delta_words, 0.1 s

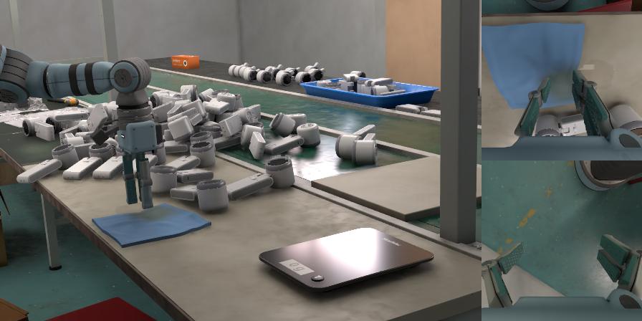R -345 315 507, 0 100 0, 29 0 96, 120. L -210 369 1325, 0 100 0, -46 0 89, 38. Camera 1163, -1 23 97, 100 6 0

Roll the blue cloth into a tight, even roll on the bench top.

R right 0 open 1 L right 4 down 1 near 3 tipaway 1 tipright 1
